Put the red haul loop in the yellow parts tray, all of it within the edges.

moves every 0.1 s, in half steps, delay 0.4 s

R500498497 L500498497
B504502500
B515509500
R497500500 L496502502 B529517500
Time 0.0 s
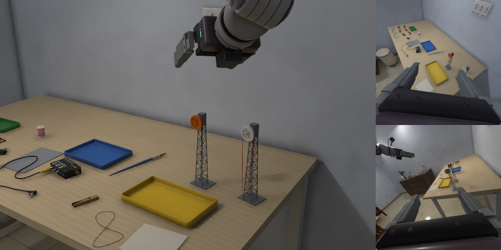C520 R636575449403511521523522595094e719512463 L505540436470553579595510530094e559453371

B541523499
B548526499
B547526500
B540523500
B528516500
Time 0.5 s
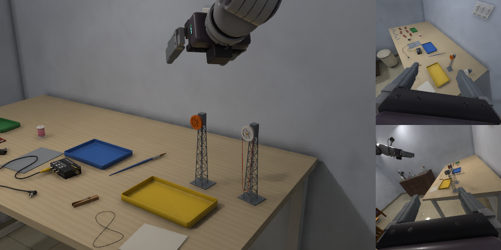C520 R627574453403510521523521595094e709512469 L496539441469552580595510530094e548454377

B514508500
hold
hold
hold
hold
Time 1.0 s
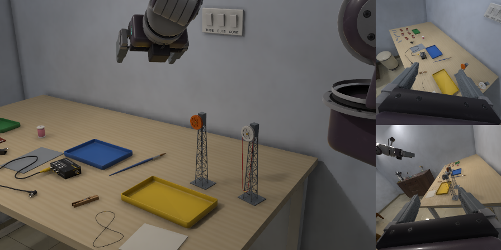C520 R607575464403511521523522595094e693512477 L476541452470553579595509530094e532453386

hold
hold
hold
hold
R501498498
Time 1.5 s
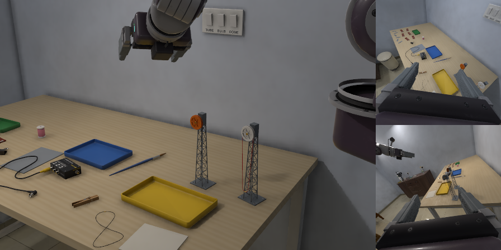C520 R609575464403511521523522595094e692512478 L477540452470553579595510530094e531453387

hold
L502504501500502500500
L507514503497506500500
R500500497 L521530509493512502495
L536548516489520504500
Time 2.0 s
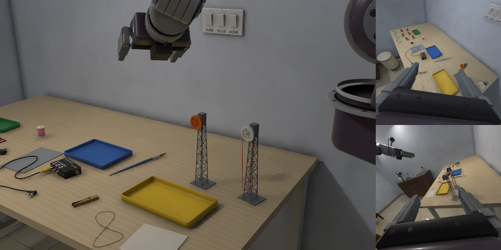C520 R609574464403511521523522595094e691512478 L477540452470553579595510530094e531453387

L546564522486528504496
L554576525483534505500
L557580528483534505495
L558582526483534505500
L557580525482536506496
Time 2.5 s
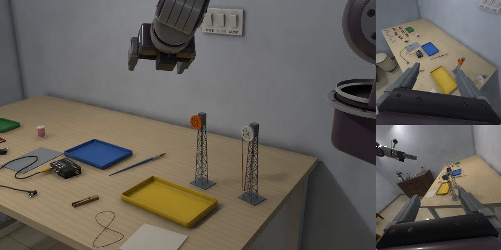C520 R608575464403511521523522595094e692513478 L483548454477557579597513519084e529456389

L558578524482536506500
L558578524483536505495
L557578525483536505500
L557580525482534506495
L557578525482534506500
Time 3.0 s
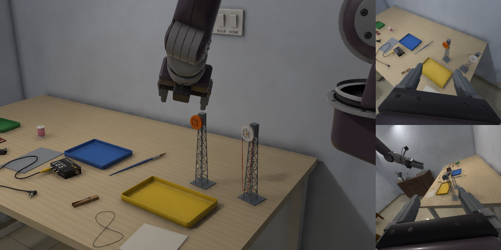C520 R608575464403511521523522595094e692513478 L497569462499568573597518485076e522466399

L560576525483534505496
L561572529483536505500
L562568532484534507496
L558558534485532506500
L549544529488526506500
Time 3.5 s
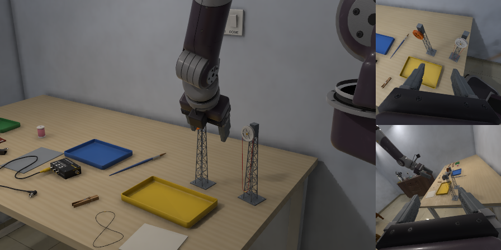C520 R608575464403511521523522595094e692513478 L514591470518580557585517450062e521481416

L535528520492518504500
L520514511496510502500
L506504502
hold
L498498499
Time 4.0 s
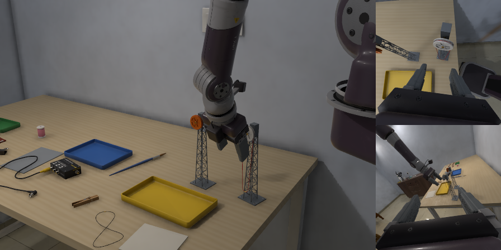C520 R608575464403511521523522595094e692513478 L527605477526587541569513429058e524490428

hold
hold
hold
L498496496
hold
hold
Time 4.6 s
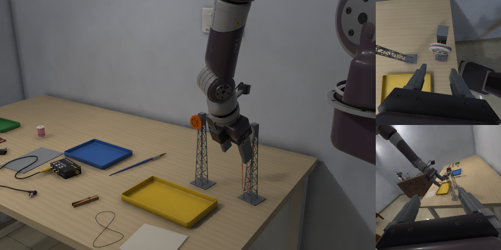C520 R608575464403511521523522595094e692513478 L528607478527588540567512427058e526492431

hold
R500498497 L506506505
L516516513
L522524520500502500500
L525524523
L524518522
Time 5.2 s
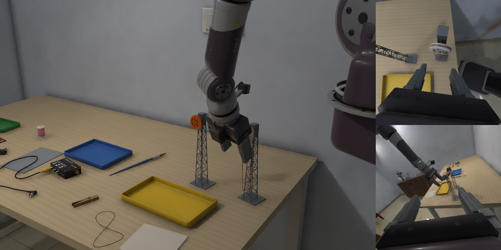C520 R608575464403511521523522595094e692513478 L528606478527588540567512427058e525492431

L519508515
L509502508
hold
L500498497
L500498497501500498460
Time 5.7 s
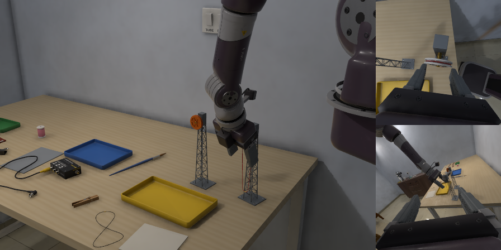C520 R608575464403511521523522595094e692512478 L534612484528588539566512426058e530498436

L500498497501500498460
L500498497500500500460
L500498497500500500483
hold
hold
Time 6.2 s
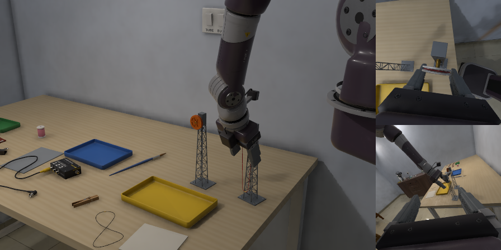C520 R608575464403511521523522595094e692512478 L535612485528588539566512426056e530498436

hold
hold
hold
hold
hold
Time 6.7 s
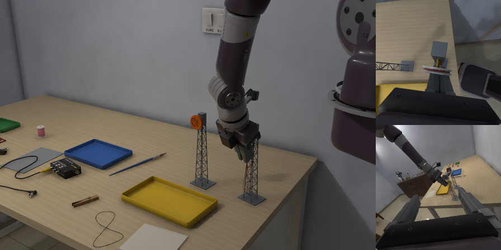C520 R609575464403511521523522595094e692512478 L535612485528588539566512426006e530498436

hold
hold
hold
hold
hold
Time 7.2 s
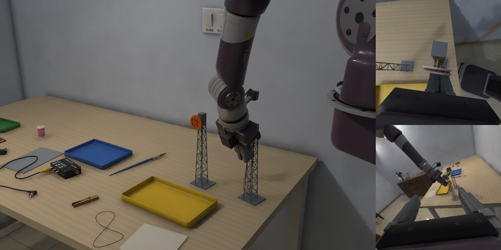C520 R609575464403511521523522595094e692512478 L535612485528588539566512426006e530498436

hold
hold
hold
hold
hold
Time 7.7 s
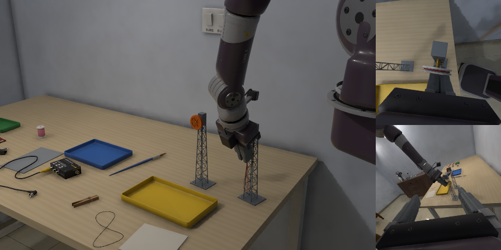C520 R609575464403511521523522595094e692512478 L535612485528588539566512426006e530498436

hold
hold
hold
hold
hold
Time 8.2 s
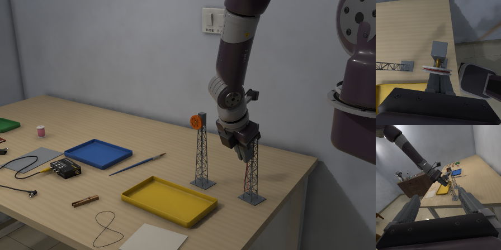C520 R609575464403511521523522595094e692512478 L535612485528588539566512426006e530498436

hold
hold
hold
hold
hold
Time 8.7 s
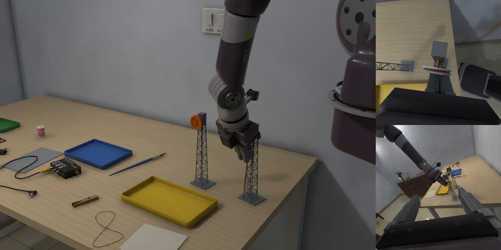C520 R609575464403511521523522595094e692512478 L535612485528588539566512426006e530498436

hold
hold
hold
hold
hold
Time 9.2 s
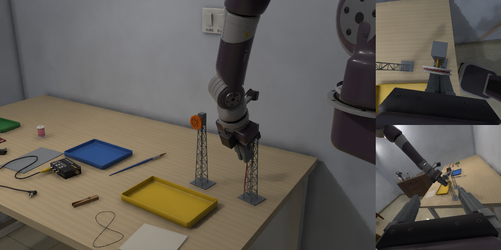C520 R609575464403511521523522595094e692512478 L535612485528588539566512426006e530498436

hold
hold
hold
hold
hold
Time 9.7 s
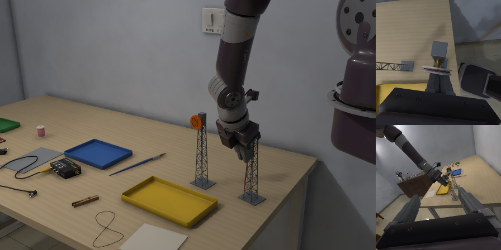C520 R609575464403511521523522595094e692512478 L535612485528588539566512426006e530498436

hold
hold
hold
hold
hold
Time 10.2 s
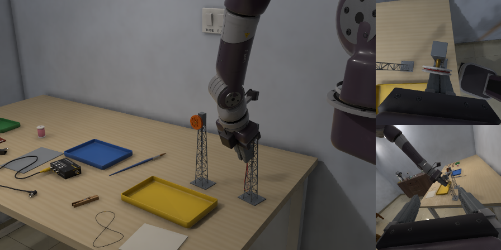C520 R609575464403511521523522595094e692512478 L535612485528588539566512426006e530498436

hold
hold
hold
hold
hold
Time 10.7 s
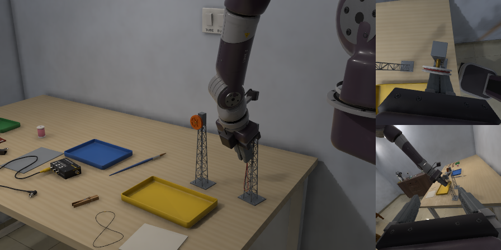C520 R609575464403511521523522595094e692512478 L535612485528588539566512426006e530498436

hold
L500498497500500500497
hold
hold
hold
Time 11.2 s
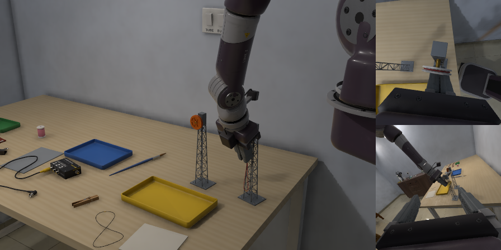C520 R609575464403511521523522595094e692512478 L535612485528588539566512426006e530498436

L497496497
L495492493
L489484488
L485476483
L481462482
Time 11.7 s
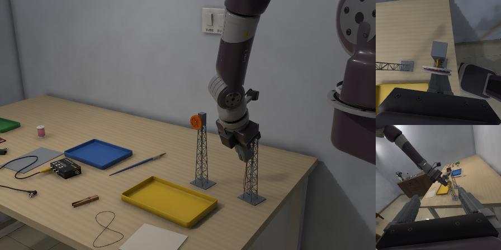C520 R609575464403511521523522595094e692512478 L535612485528588539566512426001e530498436

L481448479
L479434481
L483424483
L487416487
L492412491
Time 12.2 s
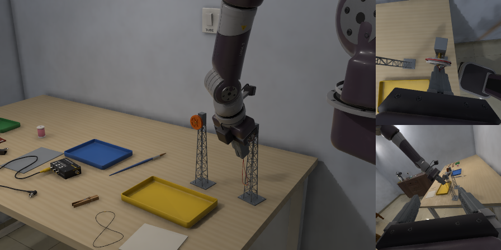C520 R608575464403511521523522595094e692512478 L532607482528588539566512426001e528493433

L495418491
L493428492
L495444493
L497462495
L500478497
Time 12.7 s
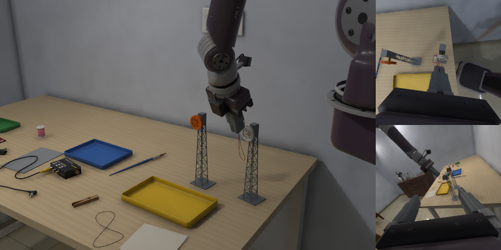C520 R608575464403511521523522595094e692513478 L528588479528587540567512426001e528476427

hold
hold
hold
hold
hold
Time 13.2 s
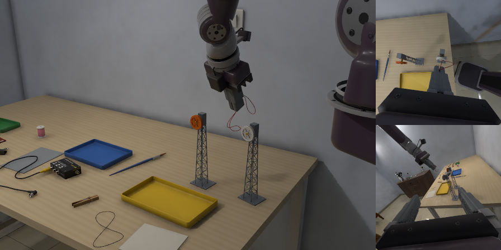C520 R608575464403511521523522595094e692512478 L527575478528588540567512426001e529466423

hold
hold
hold
hold
hold
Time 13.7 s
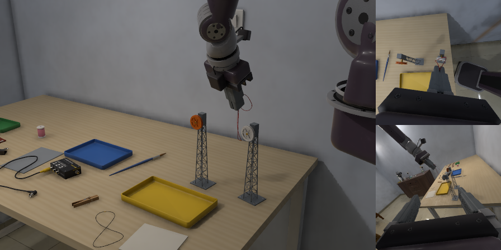C520 R608575464403511521523522595094e692512478 L527575478528588539566512426001e529466423

hold
hold
hold
hold
hold
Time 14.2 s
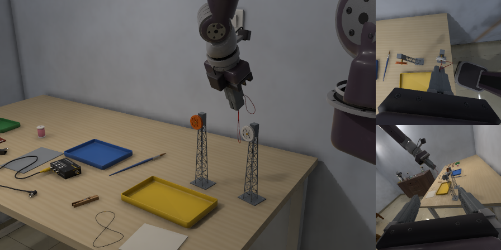C520 R608575464403511521523522595094e692512478 L527575478528588539566512426001e529466423

hold
hold
hold
hold
hold
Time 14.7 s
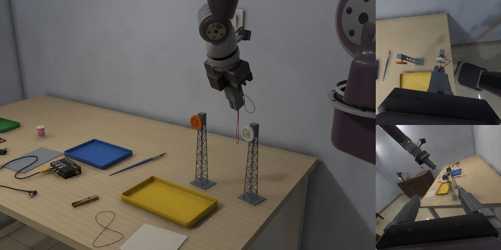C520 R608575464403511521523522595094e692512478 L527575478528588539566512426001e529466423

hold
hold
hold
hold
hold
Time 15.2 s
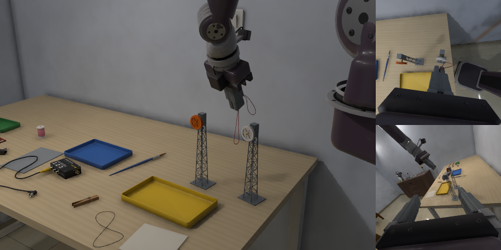C520 R608575464403511521523522595094e692512478 L527575478528588539566512426001e529466423

hold
hold
hold
hold
hold
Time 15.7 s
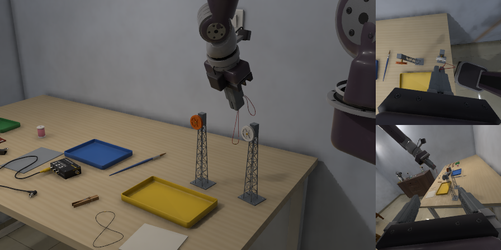C520 R608575464403511521523522595094e692512478 L527575478528588539566512426001e529466423

hold
hold
hold
hold
hold
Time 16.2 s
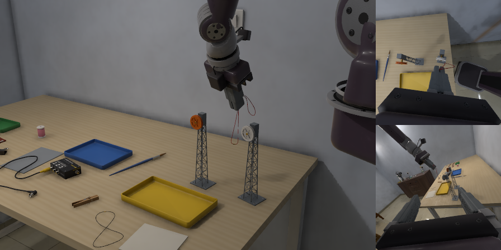C520 R608575464403511521523522595094e692512478 L527575478528588539566512426001e529466423

hold
hold
hold
hold
L494506495500500503500
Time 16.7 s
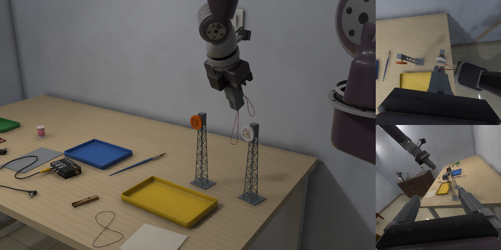C520 R608575464403511521523522595094e692512478 L527575478528588539566512426001e529466423

L484516495500498503500
L471530492501496506500
L459544490500496510500
L446560487502494514500
L436572487502492517500
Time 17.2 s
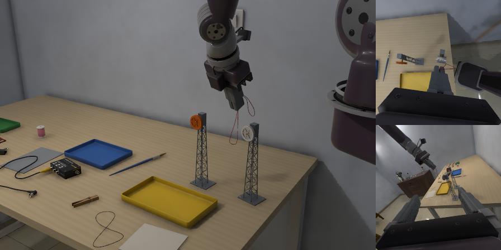C520 R609575464403511521523522595094e692512478 L527576478527588539566512426001e529466423

L430582485502492517500
L429584486501492518500
L433586490501490518500
L441586494501490518500
L449586500501492518500
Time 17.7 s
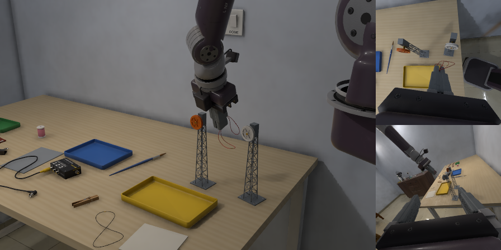C520 R609575464403511521523522595094e692512478 L516589476518590541568518429001e524476424

L455584505502492517500
L460578511503492515500
L462576516503494512500
L460570524501496511500
L456560529
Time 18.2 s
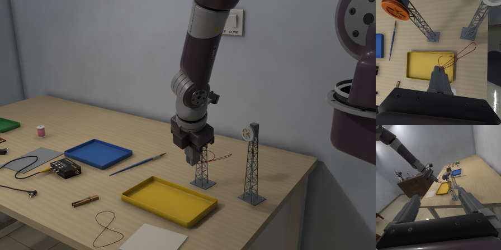C520 R608575464403511521523522595094e692512478 L500612475502591541569528434001e518498426

L451548535502498504500
L447540537502498504500
L446528539
L447520537
L454512532
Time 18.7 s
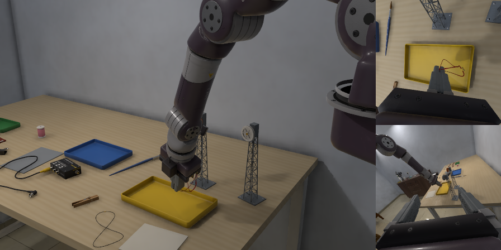C520 R608575464403511521523522595094e692512478 L488633480492591541569535436001e514522430

L462508526
L469502519
L480500512
L489498504
hold
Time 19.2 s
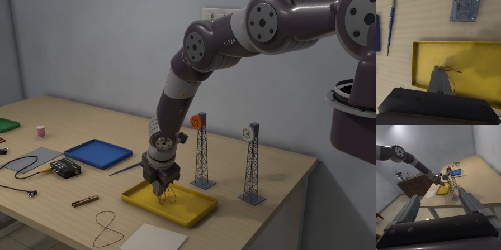C520 R608575464403511521523522595094e692512478 L477640489491591541569535437001e509532432

L498498499
hold
hold
hold
hold
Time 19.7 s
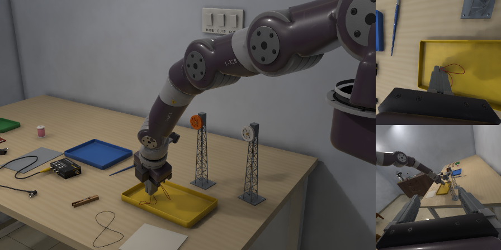C520 R608575464403511521523522595094e692512478 L473640492491590542569536437001e509538431

hold
hold
hold
hold
hold
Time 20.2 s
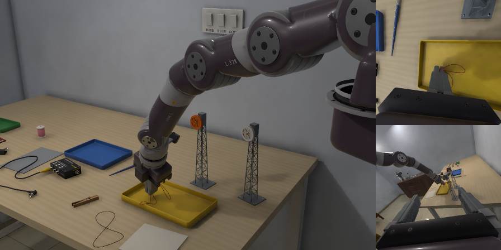C520 R608575464403511521523522595094e692512478 L472640492490590542569536437001e509538431

hold
hold
hold
hold
hold
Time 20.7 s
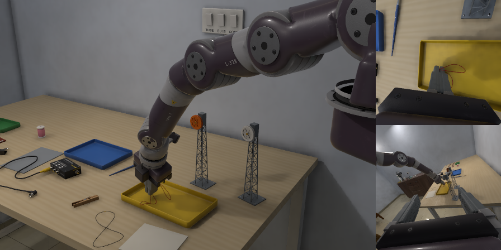C520 R608575464403511521523522595094e692512478 L472640492490590542569536437001e509538431

hold
hold
hold
hold
hold
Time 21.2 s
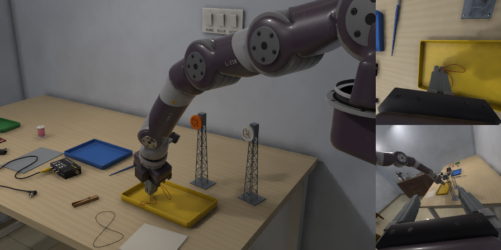C520 R608575464403511521523522595094e692512478 L472640492490590542569536437001e509538431

hold
hold
hold
hold
hold
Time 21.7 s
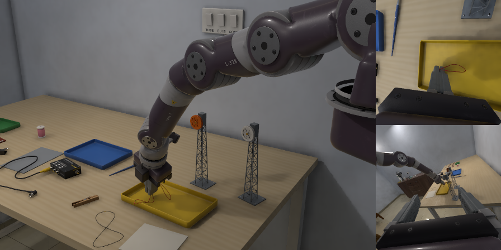C520 R608575464403511521523522595094e692512478 L472640492490590542569536437001e509538431

hold
hold
hold
hold
hold
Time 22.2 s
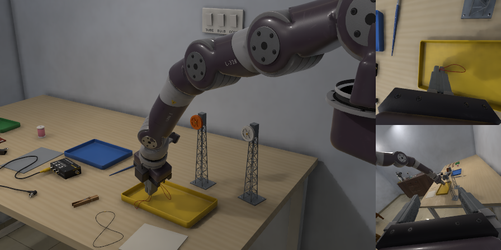C520 R608575464403511521523522595094e692512478 L472640492490590542569536437001e509538431

hold
hold
hold
hold
hold
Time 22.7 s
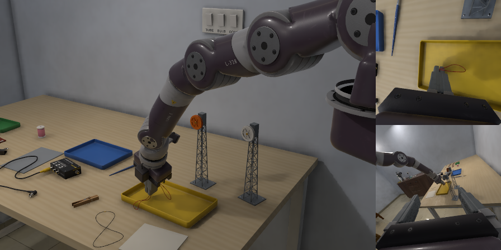C520 R608575464403511521523522595094e692512478 L472640492490590542569536437001e509538431

hold
hold
hold
hold
hold
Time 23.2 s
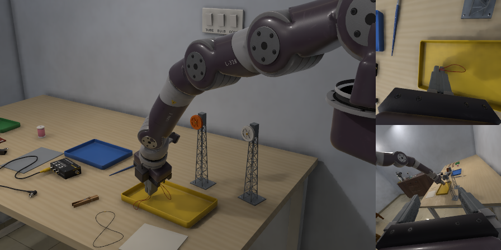C520 R608575464403511521523522595094e692512478 L472640492490590542569536437001e509538431

hold
hold
hold
hold
hold
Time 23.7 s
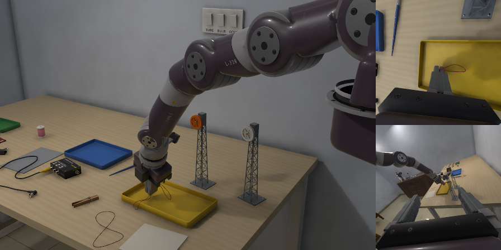C520 R608575464403511521523522595094e692512478 L472640492490590542569536437001e509538431

hold
hold
hold
hold
L502498504
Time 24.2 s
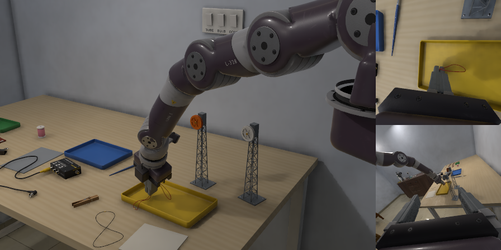C520 R608575464403511521523522595094e692512478 L472640492490590542569536437001e509538431

L506498512
L508498522
L510498529
L508498525
L505498517
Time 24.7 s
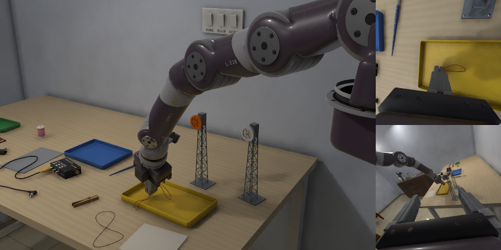C520 R608575464403511521523522595094e692512478 L473640492490590542569536437001e510539431

L502498507
hold
L501498498
hold
hold
